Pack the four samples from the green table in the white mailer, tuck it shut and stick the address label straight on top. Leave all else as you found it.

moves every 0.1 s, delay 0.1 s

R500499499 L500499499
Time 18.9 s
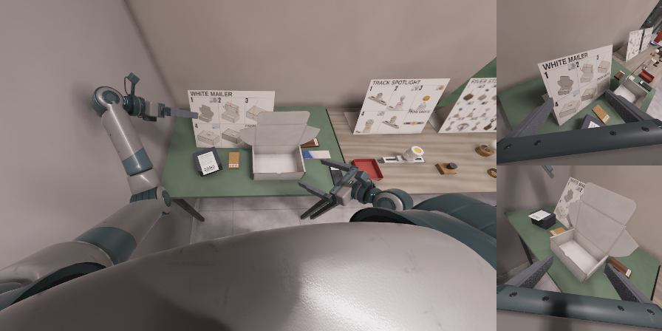C561 R561650325449557564574492567128e605633200 L433630384560563549578467447128e419635287

R506504501
R515512505500500501500
R529521510498503501500
R542526513495508500481
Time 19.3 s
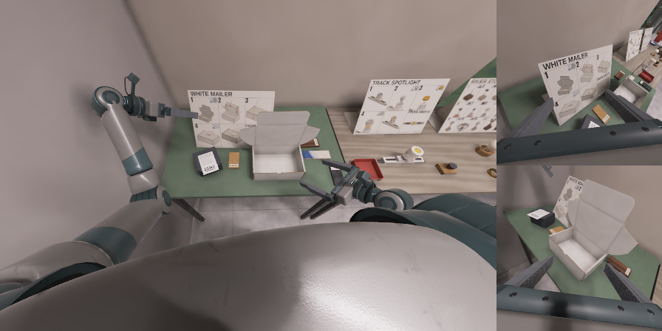C561 R565653326448557564574492567128e606632201 L433630384560563549578467447128e419635287

R552528513492514498500
R559527510489520495477
R561526507486524494500
R562526506484525494495
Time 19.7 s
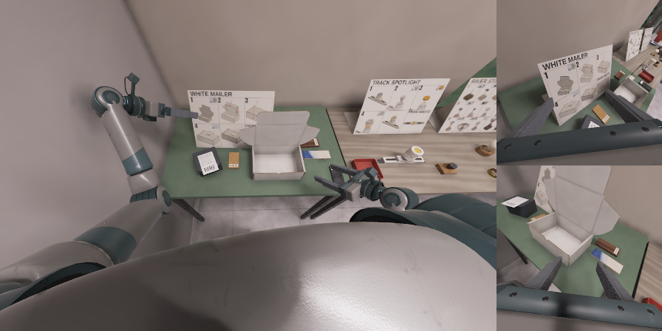C561 R583663331461565565585497553086e608632203 L433630384560563549578467447128e419635287

R562527505483525495500
R561528505483524495500
R553525503484521496500
R542520502487517497500
